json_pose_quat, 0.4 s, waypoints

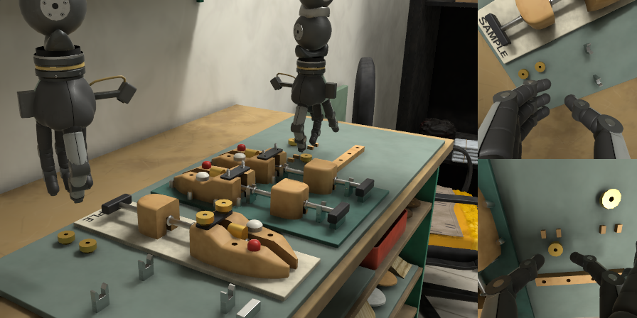R 525 -228 958, -1 0 -100, 0 -100 0, 36, tips 0 -28 145, 23 102 129, 0 26 147, -23 98 133. L 597 349 1039, 0 0 -100, -88 47 0, 20, tips 0 19 145, 23 -18 147, 0 -18 147, -23 -18 147. Base. Camera 52 790 1320, 51 -79 -34, -84 -54 1
{"right": {"position": [0.525, -0.228, 0.958], "rotation": [0.001, -1.000, 0.000, 0.005], "gripper": 0.036, "thumb": [0.000, -0.028, 0.145], "index": [0.023, 0.102, 0.129], "middle": [0.000, 0.026, 0.147], "ring": [-0.023, 0.098, 0.133]}, "left": {"position": [0.597, 0.349, 1.039], "rotation": [0.001, 0.516, -0.857, -0.001], "gripper": 0.020, "thumb": [0.000, 0.019, 0.145], "index": [0.023, -0.018, 0.147], "middle": [0.000, -0.018, 0.147], "ring": [-0.023, -0.018, 0.147]}, "base": [0.000, 0.000, 0.000]}

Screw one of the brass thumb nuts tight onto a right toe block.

{"right": {"position": [0.526, -0.226, 0.953], "rotation": [0.001, -1.000, -0.002, 0.004], "thumb": [0.000, -0.027, 0.145], "ring": [-0.023, 0.103, 0.128]}, "left": {"position": [0.596, 0.350, 1.039], "gripper": 0.019, "middle": [0.000, -0.017, 0.147]}}
